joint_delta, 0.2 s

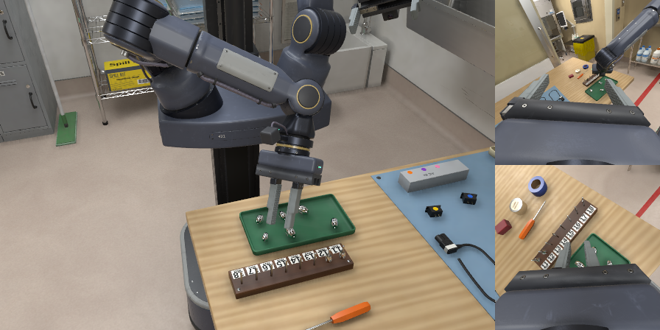R joints -6 63 40 94 82 -78 130, 551 -21 71, 53 -30 -79, -63 -76 -14, 25. L joints 22 -40 -21 141 60 57 49, 300 250 332, 85 -48 -20, -52 -78 -34, 110. Torso joints 530. Camera 1107 -177 625, -79 14 -60, 19 98 -2

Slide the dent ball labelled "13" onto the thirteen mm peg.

R483499456573421490538500
